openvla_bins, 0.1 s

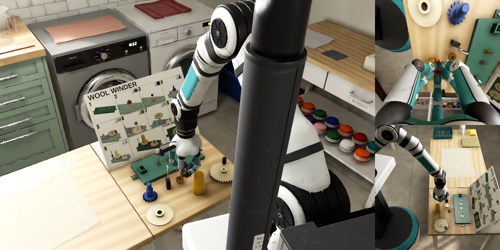R -5 147 1224, 0 81 59, 33 -56 76, 13, tips 0 -15 146, 14 -4 146, 9 12 146, -9 12 146, -15 -4 147. Base. Camera 960, 0 -81 -59

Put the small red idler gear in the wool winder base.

119 118 144 128 130 130 0 128 128 128 128 128 128 128 128 128 128 128 128 128 128 128 128 128 128
